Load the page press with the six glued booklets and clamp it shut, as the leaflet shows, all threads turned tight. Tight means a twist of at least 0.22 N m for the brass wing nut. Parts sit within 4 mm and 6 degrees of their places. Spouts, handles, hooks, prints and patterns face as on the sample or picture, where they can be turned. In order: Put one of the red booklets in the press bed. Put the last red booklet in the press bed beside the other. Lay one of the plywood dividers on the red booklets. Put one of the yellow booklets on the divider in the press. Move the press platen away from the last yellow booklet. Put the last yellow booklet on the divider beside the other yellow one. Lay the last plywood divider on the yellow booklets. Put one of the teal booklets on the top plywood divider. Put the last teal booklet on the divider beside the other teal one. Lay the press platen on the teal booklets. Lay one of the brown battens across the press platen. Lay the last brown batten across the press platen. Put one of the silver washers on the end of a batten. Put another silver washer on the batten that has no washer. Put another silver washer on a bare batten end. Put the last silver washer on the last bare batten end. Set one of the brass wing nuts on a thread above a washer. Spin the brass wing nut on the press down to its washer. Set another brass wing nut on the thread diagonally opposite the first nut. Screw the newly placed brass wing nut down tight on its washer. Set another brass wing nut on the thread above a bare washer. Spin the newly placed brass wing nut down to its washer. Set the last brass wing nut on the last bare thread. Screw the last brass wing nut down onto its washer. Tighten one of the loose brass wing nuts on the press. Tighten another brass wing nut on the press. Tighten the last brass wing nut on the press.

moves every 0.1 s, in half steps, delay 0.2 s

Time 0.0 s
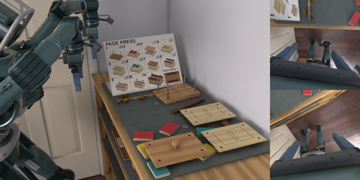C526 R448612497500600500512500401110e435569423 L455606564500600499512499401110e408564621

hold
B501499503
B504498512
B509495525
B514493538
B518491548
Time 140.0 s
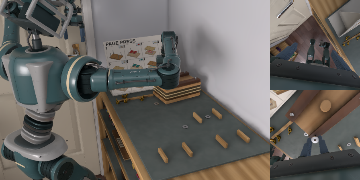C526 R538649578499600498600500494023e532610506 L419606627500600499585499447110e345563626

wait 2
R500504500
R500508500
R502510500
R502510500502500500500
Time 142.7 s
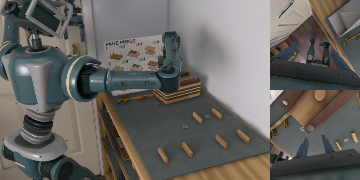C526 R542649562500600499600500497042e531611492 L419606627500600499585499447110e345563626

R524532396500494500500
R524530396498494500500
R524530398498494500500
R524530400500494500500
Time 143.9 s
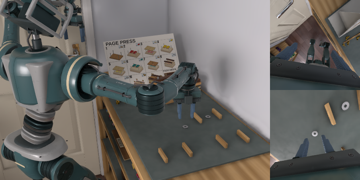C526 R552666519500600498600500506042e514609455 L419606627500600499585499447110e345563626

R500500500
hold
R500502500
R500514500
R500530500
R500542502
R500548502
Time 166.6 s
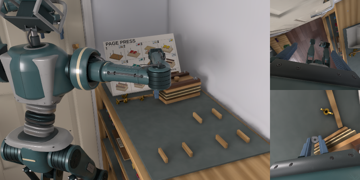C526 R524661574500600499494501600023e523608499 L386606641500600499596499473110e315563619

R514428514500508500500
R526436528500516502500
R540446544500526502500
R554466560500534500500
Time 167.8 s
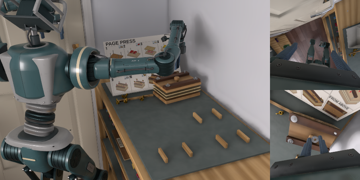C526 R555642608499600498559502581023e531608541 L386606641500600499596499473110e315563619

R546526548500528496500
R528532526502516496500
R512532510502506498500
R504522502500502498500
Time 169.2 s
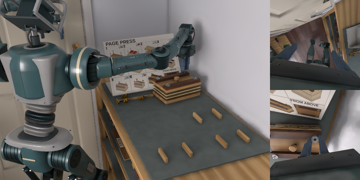C526 R565651619500600499575501566023e528610556 L386606641500600499596499473110e315563619

R500510500
R500512500
R500510500
R500506500
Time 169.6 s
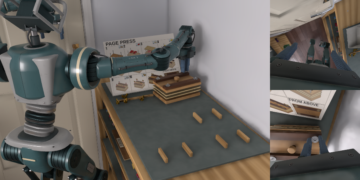C526 R565653619500600499575500566023e528611555 L386606641500600499596499473110e315563619

R500504500500500500510
hold
hold
hold
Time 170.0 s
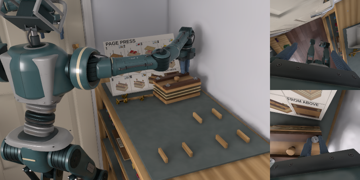C526 R565654619500600499575500566029e528611555 L386606641500600499596499473110e315563619

hold
hold
R500484500
R498468498498500502525
R484458494498496502500
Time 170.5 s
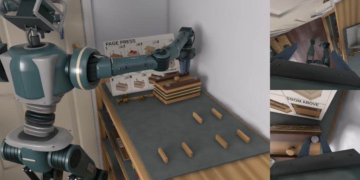C526 R565653619500600499575500566033e528611555 L386606641500600499596500473110e315563619

R466458488500488502500
R442474476502476504500
R420494464502468506500
R406508460500464506500
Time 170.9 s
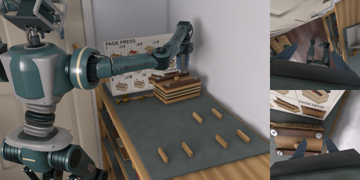C526 R556645615498600499566502575058e529609550 L386606641500600499596499473110e315563619

R402510460500464508500
R402510460500464508500
R404510458502462508500
R402510460502462508500
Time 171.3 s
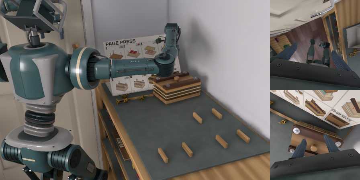C526 R538647607494600499547504588058e531611536 L386606641500600499596499473110e315563619

R402510460502462508500
R402510460500462508500
R402510458500462508500
R402510460502462508500
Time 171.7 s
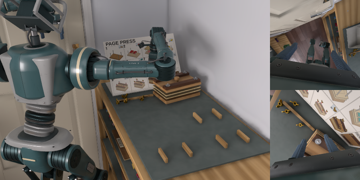C526 R517649598490599498520504598058e531611526 L386606641500600499596499473110e315563619

R402510458502464508500
R402510460500464508500
R402510460500462508500
R402512460502462510500
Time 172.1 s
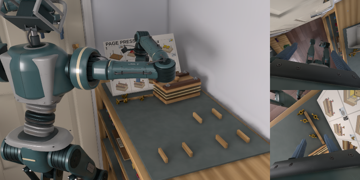C526 R494651588486599495488504599058e530611522 L386606641500600499596500473110e315563619

R408518460502464508500
R428532470500472506500
R450546480500480506500
R474546490500490504500
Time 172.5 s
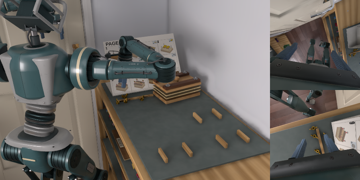C526 R476656580483598492465502594058e531612524 L386606641500600499596499473110e315563619

R492536496
R500520500
R500508500500500500500
hold
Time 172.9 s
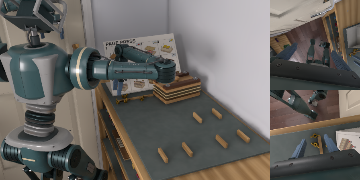C526 R474663579482598491463501593058e531613525 L386606641500600499596499473110e315563619

hold
hold
R500514500
R502530500
R502544498
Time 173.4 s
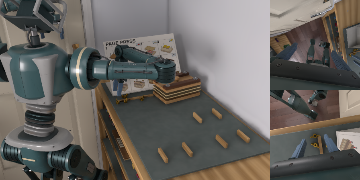C526 R474664579482598492463501593058e531613525 L386606641500600499596499473110e315563619

R500550496500498498500
R500542496
R500526500
R502512500
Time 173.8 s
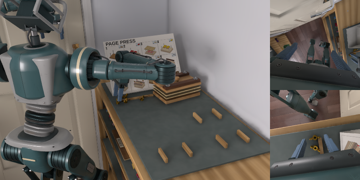C526 R474673578483598491462502592058e531615524 L386606641500600499596499473110e315563619

R500504500
hold
R500500500500500500477
hold
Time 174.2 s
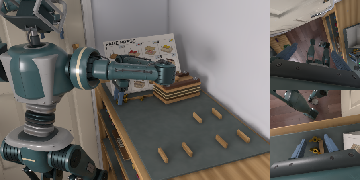C526 R474675578483598491462502592058e531615524 L386606641500600499596499473110e315563619

hold
R500500496500500500500
hold
hold
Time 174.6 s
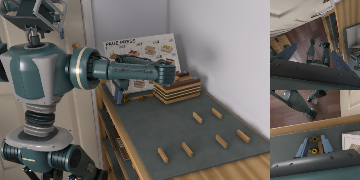C526 R474675579482598492462500592040e531615524 L386606641500600499596499473110e315563619

R500500494498500500493
R500500494498500500504
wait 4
R500484492
R502466492496500500500
R510448498498504500500
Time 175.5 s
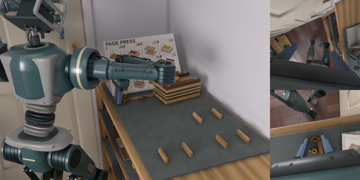C526 R474673578482598492462501592039e531615524 L386606641500600499596499473110e315563619

R522442500498510500500
R552446498498522500500
R580456496498534500500
R594462496500542498500
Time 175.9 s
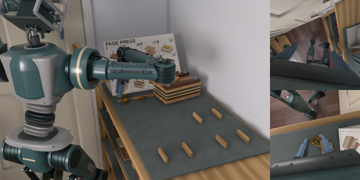C526 R480663578482598492470502595039e530611518 L386606641500600499596499473110e315563619

R600466498500544498500
R600466498500544498500
R600466496500544498500
R600466496500544498500e490500474
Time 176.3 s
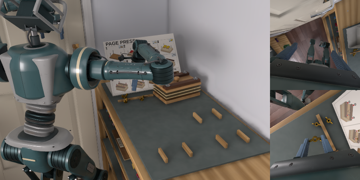C526 R501655578481598498502502600039e526605505 L386606641500600499596499473110e315563619

R600468496500542498500e492502482
R598468498500542498500
R594470496500542500500
R582472498500536498500
